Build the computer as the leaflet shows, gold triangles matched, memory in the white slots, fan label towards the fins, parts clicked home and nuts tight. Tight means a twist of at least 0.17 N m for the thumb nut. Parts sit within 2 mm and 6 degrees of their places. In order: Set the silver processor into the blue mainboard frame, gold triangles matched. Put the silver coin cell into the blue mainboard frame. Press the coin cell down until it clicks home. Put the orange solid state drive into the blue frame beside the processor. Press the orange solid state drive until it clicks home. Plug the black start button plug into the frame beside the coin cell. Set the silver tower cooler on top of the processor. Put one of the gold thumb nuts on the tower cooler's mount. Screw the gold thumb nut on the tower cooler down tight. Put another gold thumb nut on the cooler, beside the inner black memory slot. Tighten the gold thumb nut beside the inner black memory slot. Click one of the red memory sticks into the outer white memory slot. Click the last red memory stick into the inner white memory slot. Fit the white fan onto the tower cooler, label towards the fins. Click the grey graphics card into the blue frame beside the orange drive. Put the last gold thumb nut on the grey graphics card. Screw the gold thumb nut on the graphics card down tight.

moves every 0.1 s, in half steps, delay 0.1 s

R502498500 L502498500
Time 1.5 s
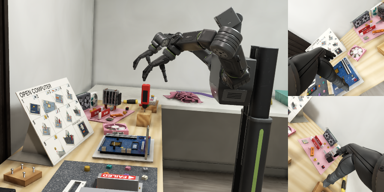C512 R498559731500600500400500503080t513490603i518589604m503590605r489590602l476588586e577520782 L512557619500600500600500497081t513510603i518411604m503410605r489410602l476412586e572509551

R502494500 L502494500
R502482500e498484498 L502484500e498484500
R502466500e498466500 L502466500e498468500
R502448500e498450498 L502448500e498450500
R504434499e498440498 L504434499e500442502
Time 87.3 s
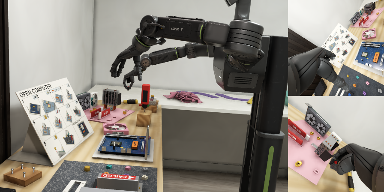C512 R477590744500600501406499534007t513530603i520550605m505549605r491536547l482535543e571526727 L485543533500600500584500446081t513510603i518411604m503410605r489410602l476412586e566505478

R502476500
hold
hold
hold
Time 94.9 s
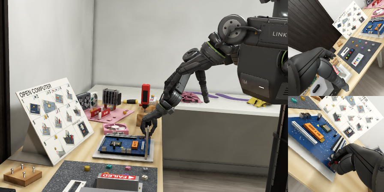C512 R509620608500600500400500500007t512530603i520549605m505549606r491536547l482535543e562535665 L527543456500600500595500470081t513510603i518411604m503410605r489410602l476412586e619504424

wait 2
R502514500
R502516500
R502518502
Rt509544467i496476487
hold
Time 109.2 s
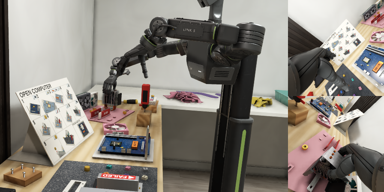C512 R451602741500600500463500407038t514513604i518564605m503564605r489563602l477574592e526530761 L488543548500600500596500471081t513510603i518411604m503410605r489410602l476412586e581504516

Rl500498500
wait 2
Rt502529492i500488498l500499500
Rt501530492
hold
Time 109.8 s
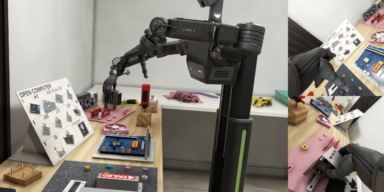C512 R451602740500600500463500407038t514513605i517565605m503564605r489563602l477571592e526530761 L488543548500600500596500471081t513510603i518411604m503410605r489410602l476412586e581504516

Rt499529492
Rt499529491
Rt498529491i500487498
hold
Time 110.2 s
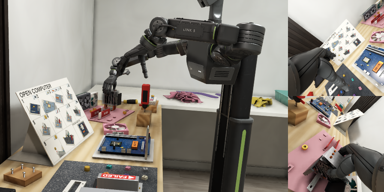C512 R451602740500600500463500407038t513514605i517565605m503564605r489563602l477571592e526530761 L488543548500600500596500471081t513510603i518411604m503410605r489410602l476412586e581504516

hold
hold
R502492498
R502486498
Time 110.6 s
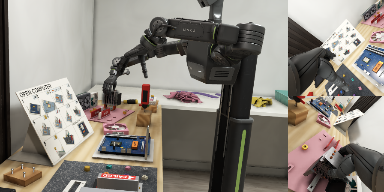C512 R451602741500600500462500407038t512514604i517565605m503564605r489564602l477571592e526530761 L488543548500600500596500471081t513510603i518411604m503410605r489410602l476412586e581504516

R502476498
R502464498500500500500
R503446488
R507428473
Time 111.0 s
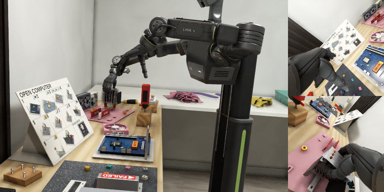C512 R451599740500600500462500407038t512514604i517565605m503564605r489564602l477571592e526529761 L488543548500600500596500471081t513510603i518411604m503410605r489410602l476412586e581504516

R512418433500496500500
R517420395500492500500e509472509
R523432362500490500500
R526444344500488500500
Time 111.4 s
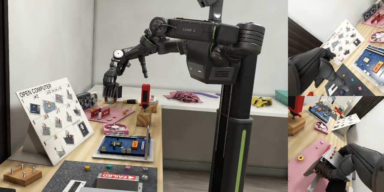C512 R453588730500600500465500406038t512514604i517565605m503564605r489564602l477571592e529525763 L488543548500600500596500471081t513510603i518411604m503410605r489410602l476412586e581504516

R529458336500488500500
R527468334498490500500
R529476332498490500500
R529482332498490502500
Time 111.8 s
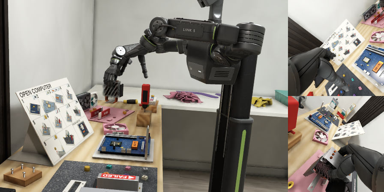C512 R457582705500600501470501405038t512514604i517565605m503564605r489564602l477571592e526524762 L488543548500600500596500471081t513510603i518411604m503410605r489410602l476412586e581504516

R529486330498490502500e431508453
R529488330498490502500e423506442
R529492330498490500500
R529494332498490500500
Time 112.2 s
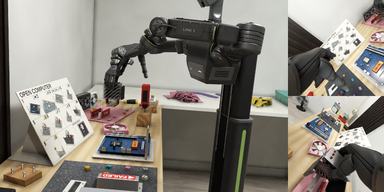C512 R461580678500600500475500403038t512514604i517565605m503564605r489564602l477571592e516526756 L488543547500600500596500471081t513510603i518411604m503410605r489410602l476412586e581504516

R529496332498492500500
R529498332500492500500
R529500332500492502500e418512385
R529502332500490502500e423508375
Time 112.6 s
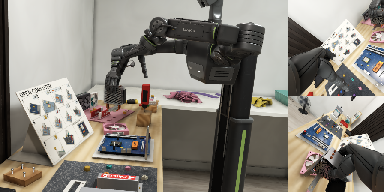C512 R465580652501600500480500402038t512514604i517565605m503564605r489564602l477571592e503528742 L488543547500600500596500471081t513510603i518411604m503410605r489410602l476412586e581504516

R529504332498490502500e432508368
R529506332498490500500e441510360
R529508332498490500500e452514353
R529510332498490502500e463514346
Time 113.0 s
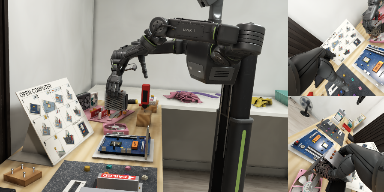C512 R469581625500600500485500401038t512514604i517565605m503564605r489564602l477571592e492529722 L488543547500600500596500471081t513510603i518411604m503410605r489410602l476412586e581504516

R529514334500490502500e476516342
R528516338500490502500e490520341
R525518352500490502500e501516349
R522518372498492502500
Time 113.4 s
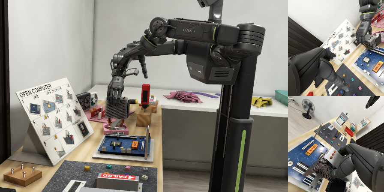C512 R473584599500600501491501400038t512514604i517565605m503564605r489564602l477571592e487531698 L488543547500600500596500471081t513510603i518411604m503410605r489410602l476412586e581505516

R516518401498494502500
R513518429498496502500
R507512459
R504508480
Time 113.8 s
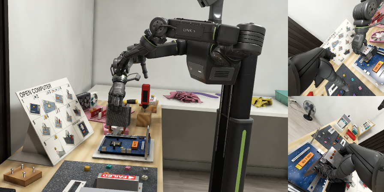C512 R475587583500600500494500400038t512514604i517565605m503565605r489564602l477571592e489534680 L488543547500600500596500471081t513510603i518411604m503410605r489410602l476412586e581504516

hold
hold
hold
hold
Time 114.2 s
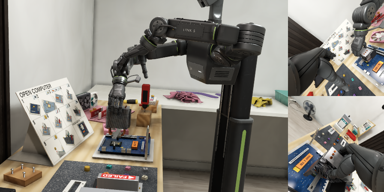C512 R476589581500600500495500400038t512514604i517565605m503565605r489564602l477571592e489535677 L488543547500600500596500471081t513510603i518411604m503410605r489410602l476412586e581504516

hold
hold
R501494506
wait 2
R501496504
hold
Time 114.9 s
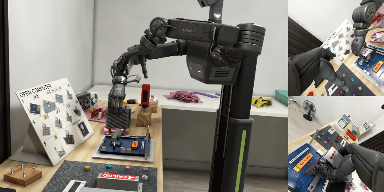C512 R475588581500600500495500400038t512514604i517565605m503565605r489564602l477571592e489535677 L488543547500600500596500471081t513510603i518411604m503410605r489410602l476412586e581504516

hold
R502498502500496500500
R502502502498492500500
R502506500498490500500
R502510500498490500500
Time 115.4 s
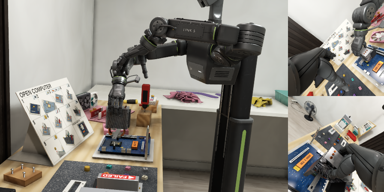C512 R475589581500600499497499400038t512514604i517565605m503565605r489564602l477571592e489535677 L488543547500600500596500471081t513510603i518411604m503410605r489410602l476412586e581504516

R502510500
R502510502
R502508502
R502508502
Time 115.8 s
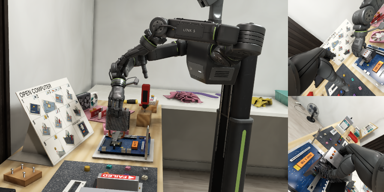C512 R475591581500600499501499400038t512514604i517565605m503565605r489564602l477571592e490537677 L488543547500600500596500471081t513510603i518411604m503410605r489410602l476412586e581504516

R502508502
R502508502
R501508504
R503508504
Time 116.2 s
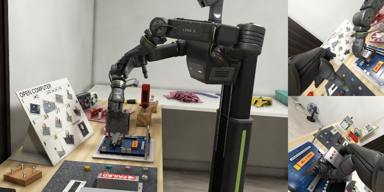C512 R475593581500600499501499400038t512514604i517565605m503565605r489564602l477571592e490538676 L488543547500600500596500471081t513510603i518411604m503410605r489410602l476412586e581504516

R501508504
R502508502
R502508502
R502506502
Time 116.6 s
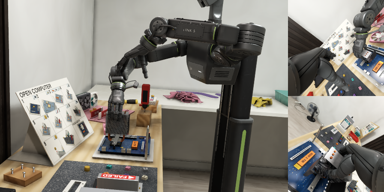C512 R475595581500600499501499400038t512514604i517565605m503565605r489564602l477571592e491540676 L488543547500600500596500471081t513510603i518411604m503410605r489410602l476412586e581504516

hold
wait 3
R504494502
R504492502
R502492502
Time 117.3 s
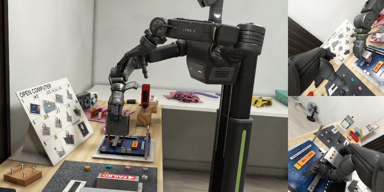C512 R475596581500600499501499400038t512514604i517565605m503565605r489564602l477571592e491540676 L488543547500600500596500471081t513510603i518411604m503410605r489410602l476412586e581504516

hold
R502496500
R502500500
hold
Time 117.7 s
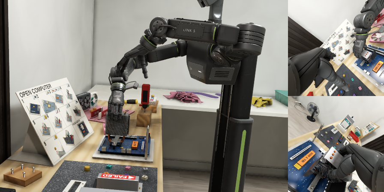C512 R475596581500600499501499400038t512514604i517565605m503565605r489564602l477571592e491540676 L488543547500600500596500471081t513510603i518411604m503410605r489410602l476412586e581504516

R502500502
hold
hold
R502500502t502515497i500493499m500495498r500497500
Rt500499500i500499500m500499500r500499500
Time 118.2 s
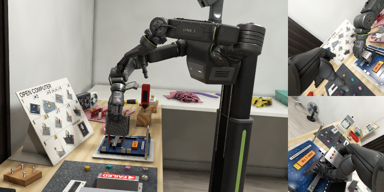C512 R475596581500600499501499400038t512514604i517565605m503565605r489564602l477571592e491540676 L488543547500600500596500471081t513510603i518411604m503410605r489410602l476412586e581504516

Ri500501500m500501500r500501500l500501500
Rt499499500i500502500m500502500r500502500l500502500
Rt500499500i500503500m500503500r500503500
Rt500498500i500503500m500503500r500503500l500503500
Rt500492500i500508500m500508500r500508500l500507498
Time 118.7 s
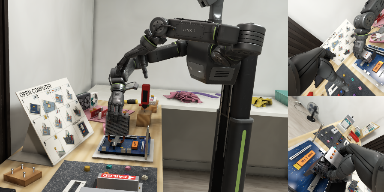C512 R475596581500600499501499400044t512511604i517568605m502567605r489566602l476573592e491540676 L488543547500600500596500471081t513510603i518411604m503410605r489410602l476412586e581504516

Rt500493500i500506500m501506500
Rt500496500i500503500r501505500l500503499
Rl500499501
Ri501500500
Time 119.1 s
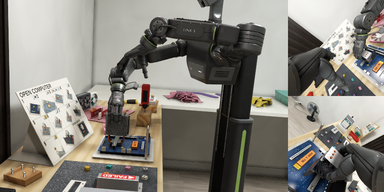C512 R475597581500600499501499400056t512504605i517574605m503573605r489573602l476579590e491540676 L488543547500600500596500471081t513510603i518411604m503410605r489410602l476412586e581504516

Rl501497501
hold
hold
R502492502
R502482502
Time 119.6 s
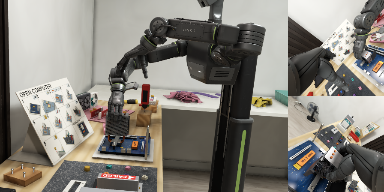C512 R475596581500600499501499400056t512505604i518574605m503574605r490574602l477575591e491540676 L488543547500600500596500471081t513510603i518411604m503410605r489410602l476412586e581504516

R501466504e494478503
R503450504e491470505
R503438504e489464505
R504436502e492466503
